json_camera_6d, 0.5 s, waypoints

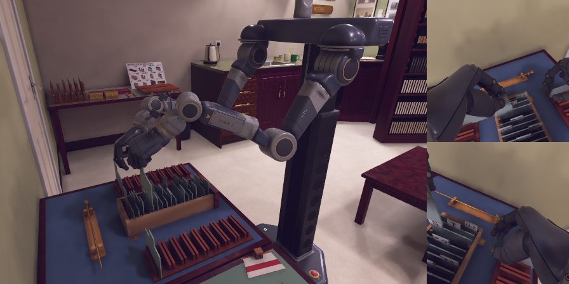R -293 83 950, 12 99 7, -86 13 -49, 14, tips 15 32 124, 24 61 125, 6 62 125, -10 40 66, -22 39 59. L -219 62 815, -24 71 66, 84 -19 51, 0, tips 15 -40 124, 24 -52 126, 6 -54 125, -10 -42 56, -22 -42 51. Base. Camera 600, 1 -92 -39
{"right": {"position": [-0.293, 0.083, 0.950], "rotation": [0.494, -0.001, -0.869, -0.862, 0.133, -0.490], "gripper": 0.014, "thumb": [0.015, 0.032, 0.124], "index": [0.024, 0.061, 0.125], "middle": [0.006, 0.062, 0.125], "ring": [-0.010, 0.040, 0.066], "little": [-0.022, 0.039, 0.059]}, "left": {"position": [-0.219, 0.062, 0.815], "rotation": [-0.488, -0.676, 0.553, 0.839, -0.187, 0.511], "gripper": 0.000, "thumb": [0.015, -0.040, 0.124], "index": [0.024, -0.052, 0.126], "middle": [0.006, -0.054, 0.125], "ring": [-0.010, -0.042, 0.056], "little": [-0.022, -0.042, 0.051]}, "base": [0.000, 0.000, 0.000]}

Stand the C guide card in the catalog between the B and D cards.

{"right": {"position": [-0.374, 0.052, 1.042], "rotation": [0.489, 0.007, -0.872, -0.865, 0.134, -0.484], "gripper": 0.014, "thumb": [0.015, 0.032, 0.124], "index": [0.024, 0.061, 0.125], "middle": [0.006, 0.062, 0.125], "ring": [-0.010, 0.040, 0.066], "little": [-0.022, 0.040, 0.059]}, "left": {"position": [-0.250, 0.086, 0.883], "rotation": [-0.493, -0.687, 0.534, 0.833, -0.195, 0.518], "gripper": 0.000, "thumb": [0.017, -0.057, 0.118], "index": [0.021, -0.043, 0.122], "middle": [0.005, -0.047, 0.122], "ring": [-0.010, -0.042, 0.057], "little": [-0.021, -0.041, 0.051]}, "base": [0.000, 0.000, 0.000]}
